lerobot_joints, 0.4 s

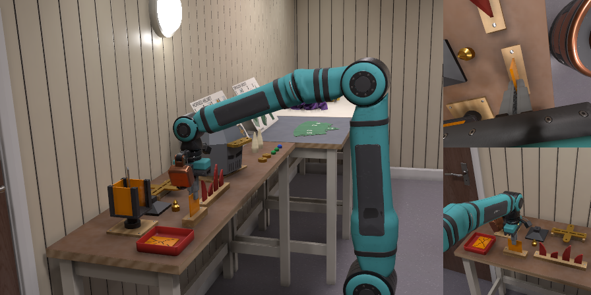R joints -11 -2 112 0 70 -92, 607 104 85, 0 0 -100, -97 -22 0, 3. Camera -378 1415 641, 54 -81 -24, -84 -54 -4
{"j1.pos": -10.8, "j2.pos": -2.2, "j3.pos": 112.2, "j4.pos": -0.1, "j5.pos": 69.8, "j6.pos": -92.1, "grip.pos": 3}

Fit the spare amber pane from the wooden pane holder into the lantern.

{"j1.pos": -10.7, "j2.pos": -2.6, "j3.pos": 110.8, "j4.pos": -0.1, "j5.pos": 71.6, "j6.pos": -92.2, "grip.pos": 0}
